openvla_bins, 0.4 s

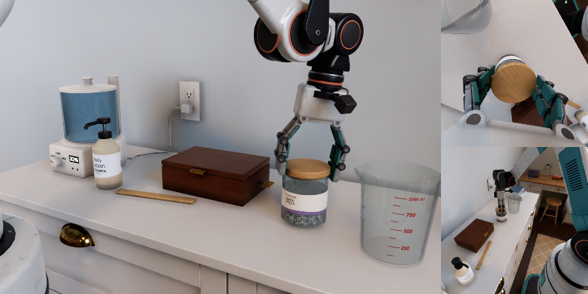R 167 41 750, -14 96 26, -99 -13 -4, 89. Camera 353, 0 -96 -27

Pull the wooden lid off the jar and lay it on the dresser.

128 122 126 128 128 128 183
